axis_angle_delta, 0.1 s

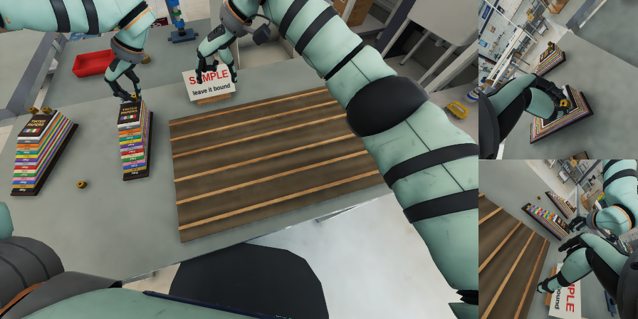R 545 132 152, 0 0 -100, -16 99 0, 50, tips 13 -3 104, 12 82 105, 5 36 62. L 529 384 93, -1 0 -100, 53 -85 0, 9, tips 12 -27 104, 20 -50 105, 6 -48 105. Base. Head 9 49. Camera 178 13 424, 48 10 -87, 15 -99 -3

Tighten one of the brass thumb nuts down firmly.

right position: 0.0 0.0 0.0; gripper: 5.0; thumb: -0.1 0.1 0.0; index: 0.0 0.0 0.0; middle: 0.0 0.1 -0.1
left position: 0.0 0.2 -0.1; rotation: -0.16 0.09 0.98 0.3; gripper: 0.0; thumb: 0.0 -1.8 -0.7; index: -0.2 0.9 -0.3; middle: -0.1 0.4 -0.1
